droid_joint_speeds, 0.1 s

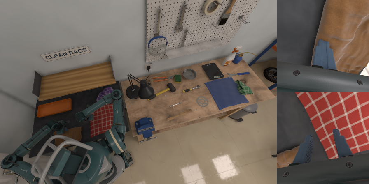R joints 98 33 -91 126 -97 93 -54, 376 -96 131, 25 -7 -97, -55 -83 -8, 40. L joints 93 39 -103 106 89 -79 -42, 436 148 40, -1 1 -100, -95 33 1, 0. Torso joints 424. Base. Camera -163 -303 1218, 41 -23 -88, -55 -83 -4

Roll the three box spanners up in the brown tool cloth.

[0.00, 0.00, 0.00, 0.00, 0.00, 0.00, 0.00, 0.64, -0.02, -0.04, 0.00, -0.07, -0.01, 0.01, -0.03, 1.00, 0.000, 0.000, 0.000, 0.00]
